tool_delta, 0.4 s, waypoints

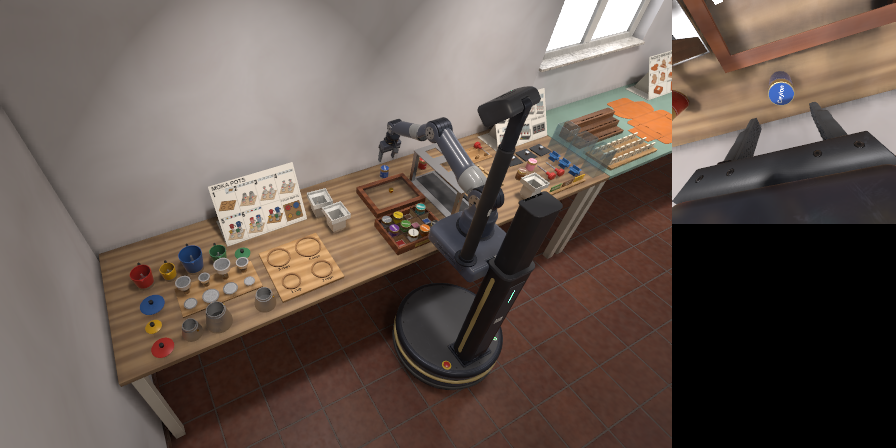R 297 1373 1854, -9 98 18, -89 0 -46, 73. Base. Camera 1510, 1 72 70, 100 -1 0

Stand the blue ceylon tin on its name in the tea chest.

R516499577500500500500 B500500500
